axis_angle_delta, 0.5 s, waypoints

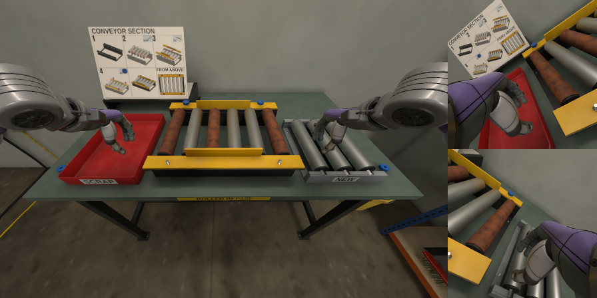R 490 -283 146, 0 -1 -100, 100 -6 0, 36, tips 15 21 124, 24 72 125, 6 72 125, -10 40 66. L 488 283 146, 0 0 -100, -100 -7 0, 36, tips 15 -21 124, 23 -72 125, 6 -73 126, -10 -40 66. Base. Head 0 47. Camera 184 0 449, 68 0 -73, 0 -100 0

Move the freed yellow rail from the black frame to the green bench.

right position: -0.7 18.2 1.0; rotation: 0.02 -0.07 1.00 3.6; gripper: 3.5; thumb: 0.0 0.0 0.0; index: 0.0 0.1 0.0; middle: 0.0 0.0 0.0; ring: 0.0 0.0 0.0
left position: -0.6 -18.1 0.8; rotation: -0.01 0.04 -1.00 3.8; thumb: 0.0 0.0 0.0; index: 0.0 0.0 0.0; middle: 0.0 0.0 -0.1; ring: 0.0 0.0 0.0
base: 0.0 0.0 0.0
